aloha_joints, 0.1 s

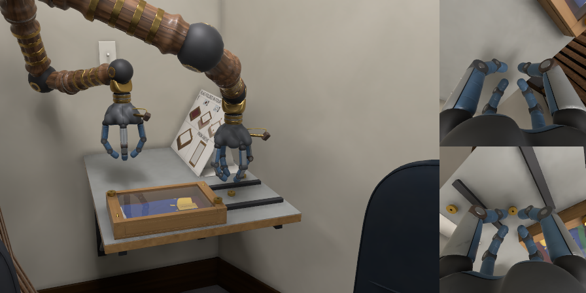R joints 19 67 -106 73 72 -69 -129, 705 -21 76, -1 0 -100, -99 -17 1, 38, tips 0 -29 179, 28 0 179, 0 29 179, -28 0 179. L joints 84 42 -125 132 34 -103 139, 384 182 125, -1 0 -100, -15 -99 0, 38, tips 0 29 179, 29 0 179, 0 -28 179, -28 0 179. Torso joints 504. Base. Camera 154 -1293 587, 35 89 -29, 93 -37 1
[1.469, 0.724, -2.183, 2.311, 0.593, -1.797, 2.422, 0.19, 0.000, 0.029, 0.179, 0.029, 0.000, 0.179, 0.000, -0.028, 0.179, -0.028, 0.000, 0.179, 0.330, 1.175, -1.844, 1.270, 1.254, -1.210, -2.259, 0.19, 0.000, -0.029, 0.179, 0.028, 0.000, 0.179, 0.000, 0.029, 0.179, -0.028, 0.000, 0.179, 0.504, 0.000, 0.000, 0.000]

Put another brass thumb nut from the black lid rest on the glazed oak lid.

[1.467, 0.724, -2.182, 2.311, 0.593, -1.798, 2.420, 0.19, 0.000, 0.029, 0.179, 0.028, 0.000, 0.179, 0.000, -0.029, 0.179, -0.028, 0.000, 0.179, 0.326, 1.166, -1.845, 1.257, 1.249, -1.203, -2.264, 0.19, 0.000, -0.029, 0.178, 0.029, 0.000, 0.179, 0.000, 0.029, 0.179, -0.028, 0.000, 0.178, 0.504, 0.000, 0.000, 0.000]
